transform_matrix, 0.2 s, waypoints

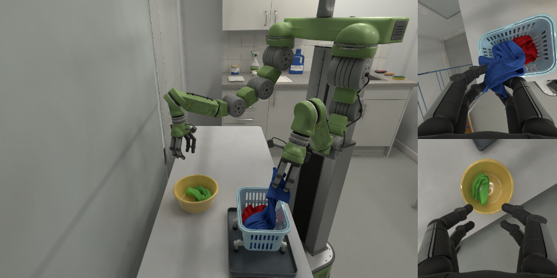R 617 -120 263, -7 13 -99, 86 51 1, 51, tips 18 -33 146, 18 34 146, -18 33 146, -18 -34 146. L 433 311 316, 38 9 -92, -62 -72 -33, 0, tips 14 6 148, 18 -4 147, -18 -4 147, -18 7 148. Base. Camera 904 804 821, -36 -82 -45, -91 41 -2
right matrix: -0.502 0.862 -0.071 0.617 0.852 0.507 0.133 -0.120 0.151 0.006 -0.989 0.263; gripper: 0.051; thumb: 0.018 -0.033 0.146; index: 0.018 0.034 0.146; middle: -0.018 0.033 0.146; ring: -0.018 -0.034 0.146
left matrix: 0.687 -0.619 0.381 0.433 -0.693 -0.715 0.090 0.311 0.217 -0.326 -0.920 0.316; gripper: 0.000; thumb: 0.014 0.006 0.148; index: 0.018 -0.004 0.147; middle: -0.018 -0.004 0.147; ring: -0.018 0.007 0.148
base: 0.000 0.000 0.000

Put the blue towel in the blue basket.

right matrix: -0.502 0.862 -0.072 0.617 0.851 0.507 0.133 -0.120 0.151 0.005 -0.989 0.263
left matrix: 0.761 -0.612 0.213 0.432 -0.639 -0.763 0.093 0.309 0.106 -0.207 -0.973 0.257; thumb: 0.019 -0.034 0.117; index: 0.018 0.045 0.100; middle: -0.018 0.045 0.101; ring: -0.018 -0.045 0.099
